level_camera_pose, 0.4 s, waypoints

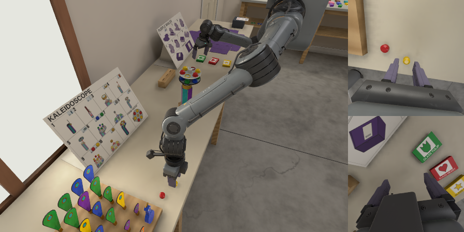R 178 685 1403, -11 98 15, 84 1 55, 94. L -2 735 450, 0 100 0, 38 0 92, 38. Base. Camera 778, 0 67 74, 100 1 0
R545671601489598515584501555094 L500684363500600500538500592038 B500500500

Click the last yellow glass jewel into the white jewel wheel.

L500690363500600500539500592038
